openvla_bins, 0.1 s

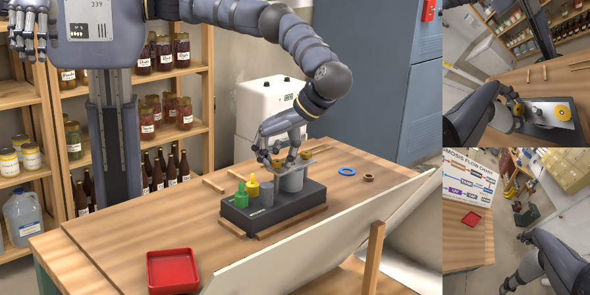R -340 -193 997, 0 92 40, 4 40 -92, 96, tips 15 -12 123, 21 106 124, 4 106 125, -13 107 122, -28 104 102. L 122 29 1101, 0 92 40, 93 14 -33, 27, tips 15 -26 124, 24 -68 126, 6 -68 125, -10 -40 66, -21 -39 60. Base. Camera 1445, 0 -92 -40

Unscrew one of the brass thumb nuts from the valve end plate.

128 128 128 128 128 128 255 128 128 128 128 128 128 128 128 128 128 128 128 128 128 128 128 128 128 128 126 128 54 128 123 128 128 133 128 128 132 128 128 128 128 128 128 128 128 128 128
